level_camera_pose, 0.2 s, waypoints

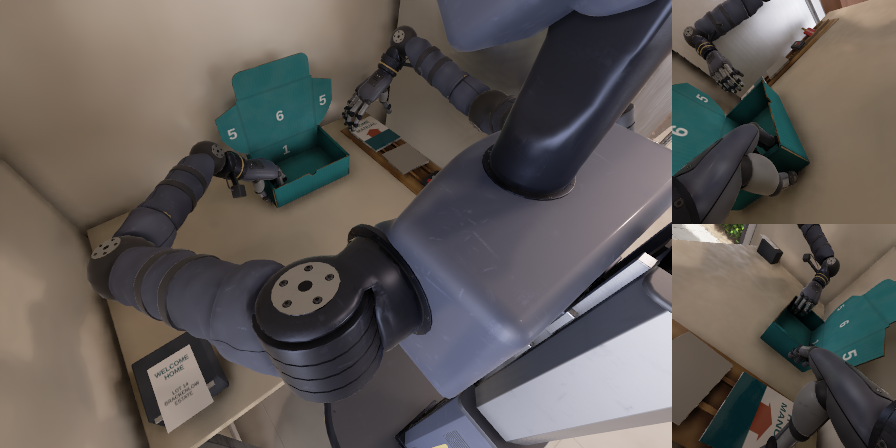R 94 588 846, -2 100 -1, -81 -2 -59, 96, tips 15 -25 116, 21 118 117, 4 119 118, -13 119 114, -28 116 94. L -185 651 604, 3 100 9, -83 7 -55, 11, tips 17 -33 126, 21 -58 125, 4 -61 121, -16 -60 117, -27 -58 110. Base. Camera 1474, -1 79 61, 100 2 0
R524647461498600499419498441096t500500500i500500500m500500500r500500500l500500500 L454663401503600509417507445011t500500500i500500500m500500500r500500500l500500500 B500500500

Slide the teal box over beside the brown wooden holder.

R527656467498600499420498440096t500508503i500496502m500497501 L454663401503600509417507445010t500499499r500499500
